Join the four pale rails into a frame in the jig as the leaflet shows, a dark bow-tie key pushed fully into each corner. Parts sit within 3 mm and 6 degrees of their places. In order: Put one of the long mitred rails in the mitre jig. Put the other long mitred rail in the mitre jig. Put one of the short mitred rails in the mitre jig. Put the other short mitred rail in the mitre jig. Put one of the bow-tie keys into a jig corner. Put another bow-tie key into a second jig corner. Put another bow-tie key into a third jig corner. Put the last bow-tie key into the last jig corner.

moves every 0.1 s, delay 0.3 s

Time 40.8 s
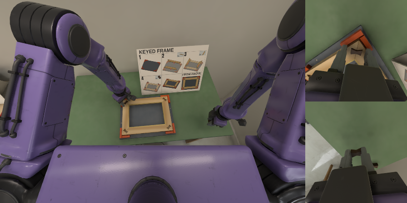C564 R584662295500600500530500595025e568524296 L456669330500600499564500577044e455536301 E500564

Re512500496
hold
hold
Re507500497
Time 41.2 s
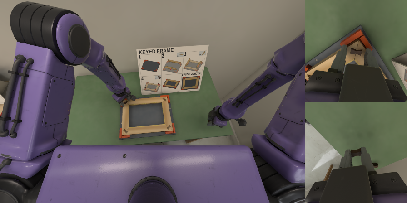C564 R584662295500600500530500595025e577523293 L456669330500600499564500577044e455536301 E500564

hold
hold
Re506500498
hold
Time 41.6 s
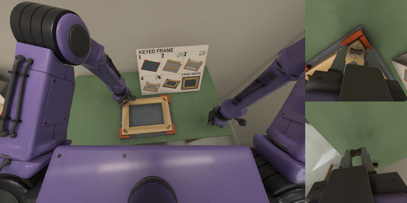C564 R583662295500600500530500595025e579523292 L456669330500600499564500577044e455536301 E500564

hold
hold
Re505500498
hold
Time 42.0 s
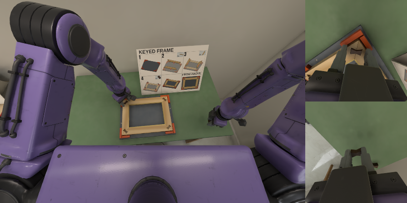C564 R583662295500600500530500595025e581523291 L456669330500600499564500577044e455536301 E500564

hold
hold
R498500500e505500498 L500499500500500500503
R482499501500508500500 L498494505501502501500
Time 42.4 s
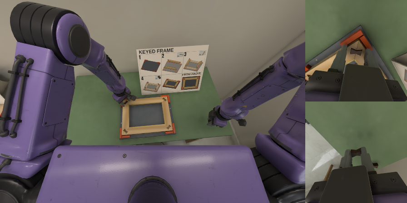C564 R584662295500600500530500595025e582523291 L456669330500600499564500577044e455536301 E500564

R461497502500518500500 L495486512501503501500
R444497501500525500500 L487485528502507502500
R434497500500527500500 L479488545503510503500
R431499497500522501500 L472494560504514504500
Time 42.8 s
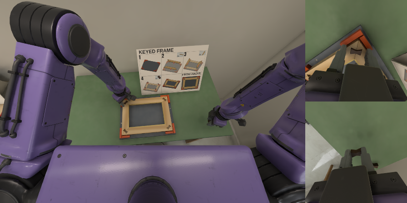C564 R582662295500600500532500595025e583523291 L456669330500600499564500577047e455535301 E500564

R431500496500516501500 L470498567504515504500
R432501492500510501500e456504506 L470499570505516504500
R432502490e453505503 L470499570506516504500
R432502488e451505500 L469499570506517504500
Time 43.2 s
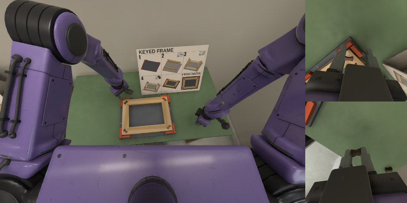C564 R564661295501600500556499583025e570523294 L451665342497600502571500570047e454536302 E500564

R434503488500501501500e453506497 L469499570506517504500
R443503489e466507499 L469503569506516504500
R454503491e482509503 L471508566507515503500
R470502494e495507505 L478517551506512503500
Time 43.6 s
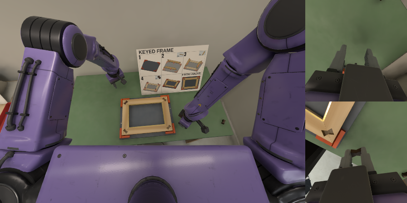C564 R542662292501600500563499577025e555524295 L441665364494599508583500556047e447545307 E500564

L486524534504508502500
R494500499 L493522517
hold
hold
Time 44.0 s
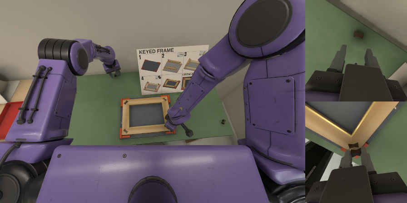C564 R526663289501600500564499577025e546526295 L432667385493599515591500541047e440560311 E500564

hold
hold
hold
hold
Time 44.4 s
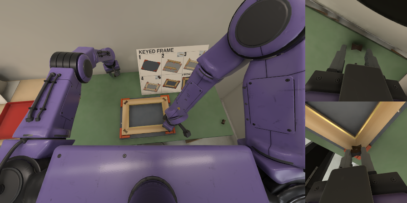C564 R524663289500600500563500577025e546527295 L430672390492598517592501538047e438569312 E500564

L501500500
R501500501 L501500501
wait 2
R501500500 L501500500
hold
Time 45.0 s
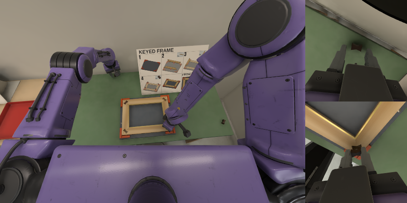C564 R524663289500600500563500577025e546527296 L430672390492598517592501538047e438569312 E500564

hold
R500504500 L500503499
R500507500499500500500 L499506499
R500510500
R499510501 L499504500501500499460
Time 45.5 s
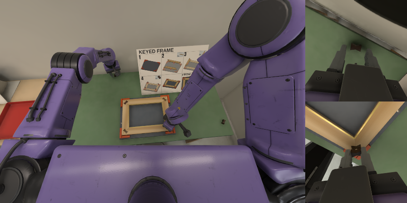C564 R525663289500600500563500577025e546527296 L430672390492598517592501538047e438569312 E500564

R500511500 L500502500501500499460
R500512500 L500501499500500500460
R500512499 L500500499500500500490
R500511500 L500500500500500500490
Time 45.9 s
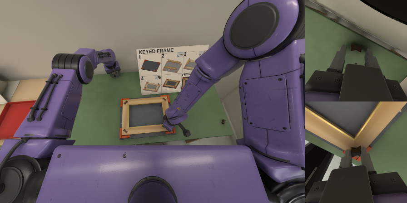C564 R525665289500600499564500577025e546529297 L430674390492598517592500538042e438570312 E500564

L500500500500500500490
R500502500500501500519 L500498500
R500500500 L501489499
R500499500500500500500 L503478497500502500500
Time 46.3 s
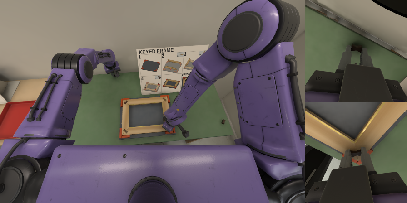C564 R524669289500600499563500577025e546534300 L430674390493598518592500538025e438570312 E500564

L511465489500508500500
L519460480500514500500e500443492
L518468480500513500500e492454492
Le482474494
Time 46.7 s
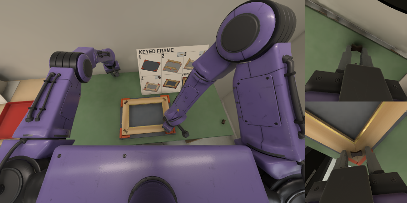C564 R525670289500600499564500577044e546534300 L430671389493598518593500538025e439567312 E500564

Le475493497
Le470502498
Le467507498
Le467509497
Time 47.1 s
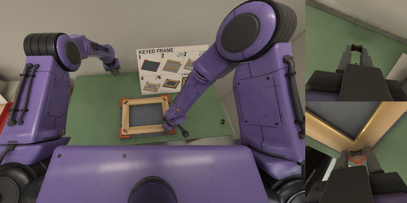C564 R524669289500600500564500577044e545534301 L435661384495598519597500526025e437553310 E500564

L500499500500500500500e468512497
Le469514496
R501499500500501500503 L501499499500501500500e470516496
R504493501500505500500 L513499486500510500500e475502493
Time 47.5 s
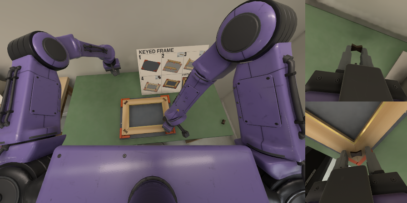C564 R525669289500600499564500577044e546534300 L435661384495598519597500525025e427554309 E500564

R508487503500510500500 L529498469500520500500e481486490
R517485505500520500500 L544497455500528500500e490476491
R526488507500530500500 L551497447500530500500e497474492
R533493509500538500500 L553499445500527500500e505475494
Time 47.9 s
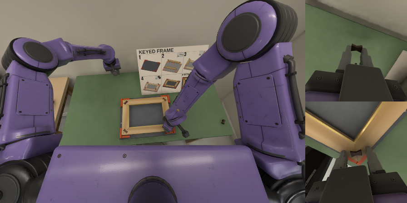C564 R525669289500600499565500576047e546533300 L436661383496598518597500523025e418558308 E500564

R537498510500542500500 L553500446499524500500e512477496
R538500510500544500500 L553501447499519500500e519478498
R539501508500544500500 L554501448499516500500
R540500508500544500500 L556501451499513500500
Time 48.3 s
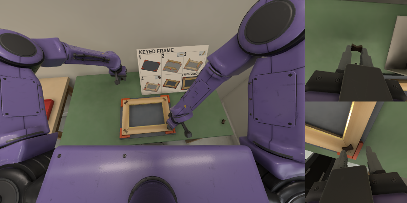C564 R530665291500600500580500560047e556530300 L449660370501598520600500496025e416550306 E500564

R541500506500544500500 L560501455500513500500
R542500506500544499500 L563502462500513500500e543493503
R542500505500544499500 L567502468500514500500e542501504
R543500504500544499500 L569503474499516500500
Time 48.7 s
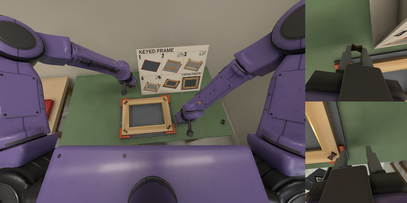C564 R544665294499600500600501510047e574531300 L468660351505598519596500473025e424543305 E500564

R543500503500544500500 L570503478499517499500
R544500502500544500500 L571503482500517499500
R545500502500544500500 L569503485500517499500e537520504
R545500501500544499500 L561502489500515500500e531521503
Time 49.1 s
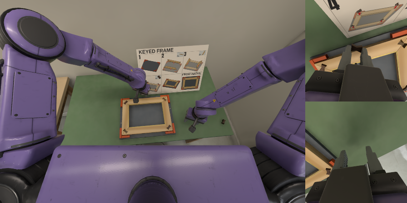C564 R557665296500600500592500461047e591532295 L489661340507598518591501458025e438542306 E500564

R545500501500544499500 L549502492500513500500
R545500502500543499500 L531501496
R546500502500543500500
R547500502500544500500 L505500499500502499500
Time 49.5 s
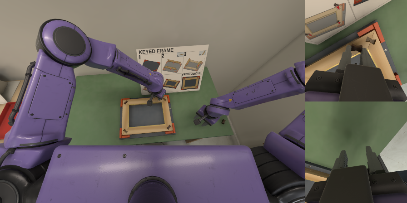C564 R572665297499600500563501422047e605533285 L511662335511598516582500442025e450547308 E500564

R548500501500544500500
R549500502499544500500 L500500500
R549501502499544499500
R549505503499543499500
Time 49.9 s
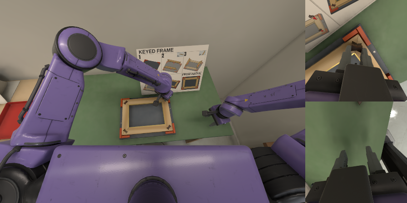C564 R587664298499600500519501402047e614534274 L519662334512598515577500436025e454550308 E500564

R547511502500541499500
R537519502500531499500
R524524501500520500500
R512521500500510500500
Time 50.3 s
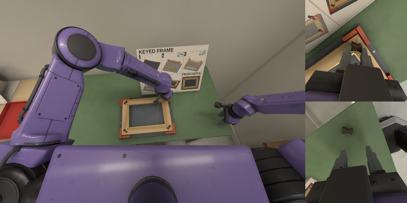C564 R600665298499600500475500403047e620535265 L519662334512598515577500436025e454551308 E500564

hold
hold
hold
hold
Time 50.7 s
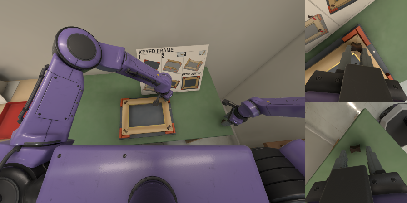C564 R612672299499600500444499417047e624541263 L519662334512598515577500436025e454551308 E500564

hold
hold
R500503500 L500504500
R500506501500500499500 L500507501
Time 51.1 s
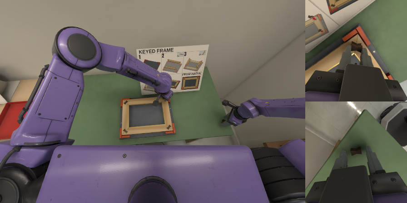C564 R613673299499600500443500418047e625542264 L519662334512598515577500436025e454551308 E500564

L500510501
R500504500500500499460 L501511501
R500501500500500500460 L500512500
R499500500500500500468 L500512500
L499512500
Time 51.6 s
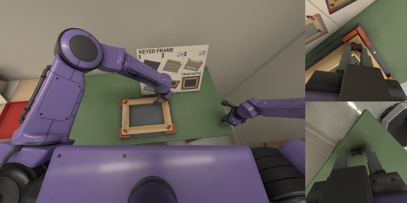C564 R613674299500600500443500418047e625544265 L519664335512598515577500436025e454552308 E500564

L500511500
hold
R500498500 L500502500500500500519
R499490500 L500501500
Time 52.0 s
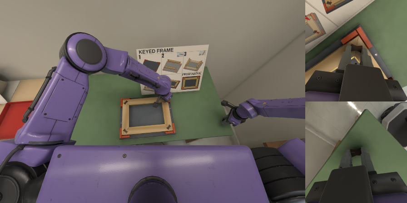C564 R612674299500600500443500418025e625544265 L519668335512598515577500436025e456554308 E500564

R496479500500502500500 L500500500
R484467502500507500500
R469462502500514500500 L499498499500500500536
R452469503500522500500 L493492498
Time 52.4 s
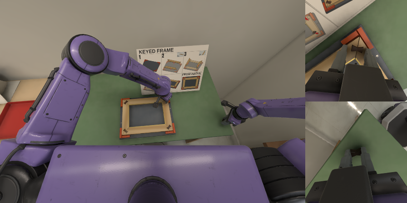C564 R612674299500600500443500418025e625543265 L519669335512598515577500436043e456555309 E500564

R439481502499527500500 L485486497500500501500e486486500
R431492502499529501500 L468483495499500501500
R427497501500529501500 L453484492498500502500
R426499500501527501500 L440487491497499502500
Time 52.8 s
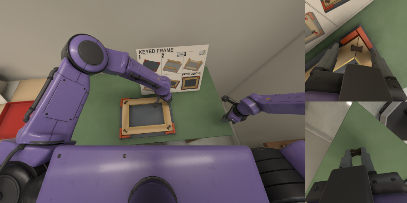C564 R604663300501600501433501426025e620534263 L519668334512598514577500436080e456554308 E500564

R426500498501525500500 L433490489497500503500e453476495
R427500496501523501500 L430491488497500503500e450480493
R427500495500521501500 L429492488497500503500e448483491
R427500493500518501500 L429493488496500503500e447484488
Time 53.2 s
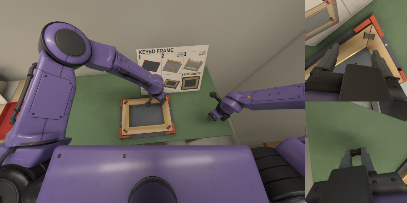C564 R585661300501600499415500447025e618536271 L509664333511598514577500436080e446547308 E500564

R427500492500516501500 L429493487496500503500e447486485
R426500489501514501500 L429493487496500503500e447488481
R426500488500513501500 L429493487496500503500e446489477
R427500487500512501500 L429492487497500503500e446492473
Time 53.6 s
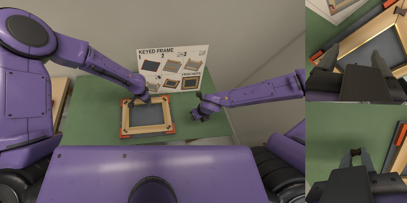C564 R559661299501600500404501472025e612543285 L484661329508599510577500436080e430540305 E500564

R427501487500513501500 L428492487497500503500e446494469
R427501487500514501500 L428492488497500503500e447495465
R427501487500516501500 L429493488496500503500e450498463
R427501487500518501500 L431493488496500503500e453500460
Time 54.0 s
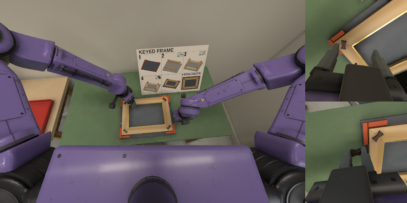C564 R536661296501600500401501487025e597549300 L461658325505600507577500436080e413537298 E500564

R427501487500520501500 L434494488496500503500e458501460
R427501487500522501500 L443494489497500503500e466502464
R427501488500523501500 L455496491e475502471
R427502488500525501500 L471497494e486501482
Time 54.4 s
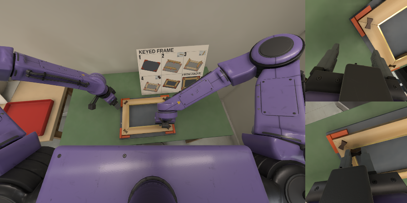C564 R513661292501600500400501504025e577557309 L439655321503600503577500436080e396535286 E500564

R428502489500526501500 L485499498499500502500e494501492
R430502489501527501500
R433502490501527501500
R442502492501524501500 L500500500
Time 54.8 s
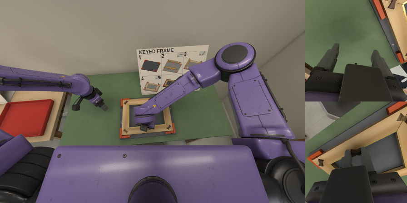C564 R490662288501600500404501528025e558565312 L423654318501600501577500436080e386536276 E500564

R454502494500519501500
R471501496500512501500
hold
hold
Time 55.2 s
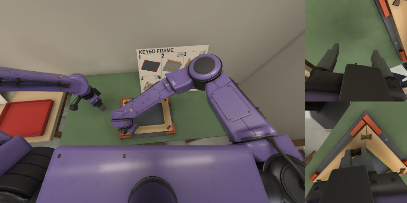C564 R468663284501600500417501555025e540572309 L422654318500600500577500436080e386536275 E500564

R500500501500501500500
hold
hold
hold
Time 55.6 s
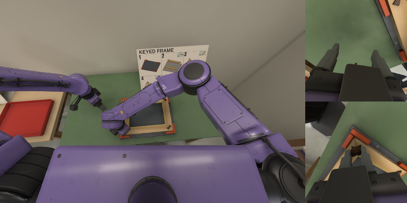C564 R461663283500600500423500564025e534575307 L422654318500600500577500436080e386536275 E500564

hold
L500500499
hold
hold
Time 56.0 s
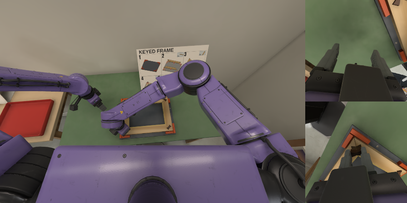C564 R460663283500600500423500564025e534575307 L422654318500600500577500436080e386536275 E500564

hold
R500504500
R500508500
R500511500501500500500
R500511500
R500511500
R500512499
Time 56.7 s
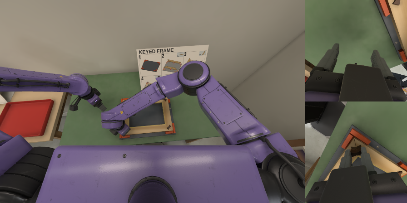C564 R460664283500600500423500564025e534575307 L422654318500600500577500436080e386536275 E500564

R500512499
R500511500
Re501511499
R500503500500500500519
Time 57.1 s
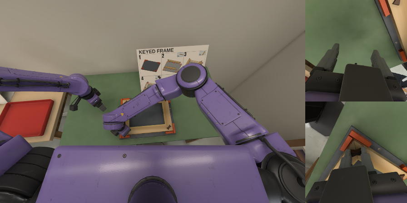C564 R460668283500600501423500564025e533577306 L422654318500600500577500436080e386536275 E500564

R500501500
R500500500
hold
R501498500500500500536 L500499500
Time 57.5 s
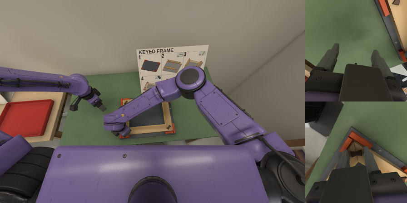C564 R460670283500600501423500564044e533580306 L422654318500600500577500436080e386536276 E500564

R507492501
R515484503
R532482508
R548483512
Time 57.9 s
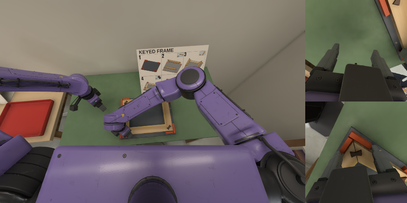C564 R461670283500600501423500564080e533581306 L422654318500600500577500436080e386536275 E500564

R561487515
R568489516
R571491515
R571492515
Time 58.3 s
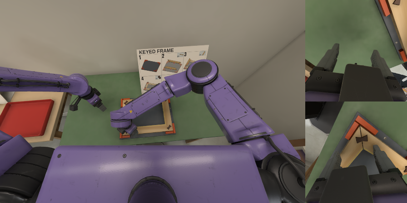C564 R471664286500600501423499564080e542576309 L422654318500600500577500436080e386536275 E500564

R571492515
R571492516
R572492516 L500500500
R572493516
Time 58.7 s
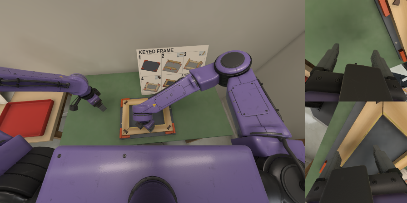C564 R493661291500600501423499564080e563571312 L422654318500600500577500436080e386536275 E500564

R572493516
R572493516
R571492516
R571492516
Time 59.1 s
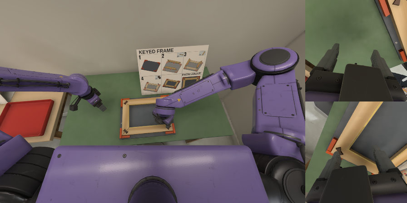C564 R516659296500600501423499564080e586564308 L422654318500600500577500436080e386536275 E500564

R570492516
R567493515
R557494512
R545496509
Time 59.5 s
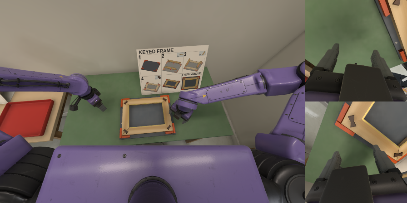C564 R538656302500600501423499564080e608559295 L422654318500600500577500436080e386536275 E500564

R528497506
hold
hold
hold
